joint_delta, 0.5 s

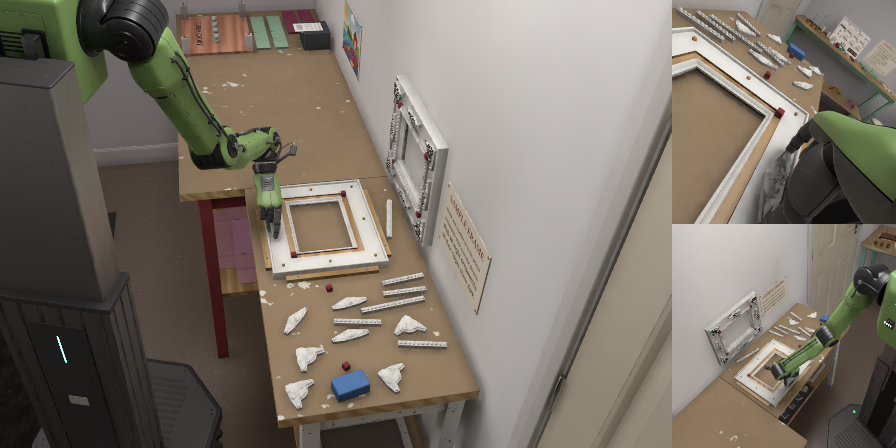R joints 13 16 55 -102 153, 324 -383 41, 0 2 -100, -95 -32 0, 60, tips 15 -4 125, 15 97 125, 6 45 62, -10 43 56. Torso joints 920. Base. Camera -998 -690 1171, 76 8 -64, 13 -99 3

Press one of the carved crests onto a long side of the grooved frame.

R504499487508498485t500506501i500494501m500500501r500500500 B500500500
